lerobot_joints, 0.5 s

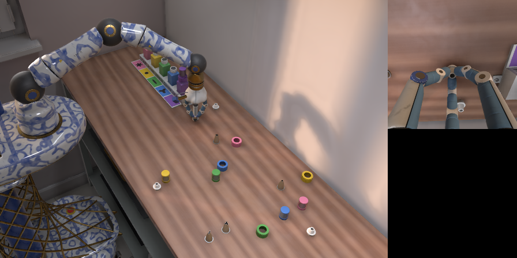R joints -2 64 -40 66 41 64 -96, 624 -181 28, 0 1 -100, 55 84 1, 10, tips 0 -13 146, 11 6 147, -11 6 146. Torso joints 576. Base. Camera -40 -1221 1110, 39 62 -69, 85 -53 1
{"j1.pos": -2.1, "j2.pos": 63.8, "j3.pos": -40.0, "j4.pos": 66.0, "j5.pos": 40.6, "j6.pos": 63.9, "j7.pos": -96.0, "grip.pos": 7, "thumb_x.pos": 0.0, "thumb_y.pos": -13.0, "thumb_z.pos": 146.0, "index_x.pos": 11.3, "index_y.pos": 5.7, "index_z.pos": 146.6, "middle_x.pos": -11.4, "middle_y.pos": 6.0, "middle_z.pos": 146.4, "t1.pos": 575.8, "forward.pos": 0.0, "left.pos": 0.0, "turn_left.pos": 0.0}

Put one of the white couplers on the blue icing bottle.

{"j1.pos": -3.2, "j2.pos": 60.2, "j3.pos": -40.9, "j4.pos": 66.8, "j5.pos": 38.8, "j6.pos": 66.5, "j7.pos": -94.7, "grip.pos": 0, "thumb_x.pos": 0.0, "thumb_y.pos": -1.3, "thumb_z.pos": 140.2, "index_x.pos": -7.0, "index_y.pos": -3.3, "index_z.pos": 135.9, "middle_x.pos": 5.7, "middle_y.pos": -3.1, "middle_z.pos": 135.8, "t1.pos": 575.9, "forward.pos": 0.0, "left.pos": -0.1, "turn_left.pos": 0.0}
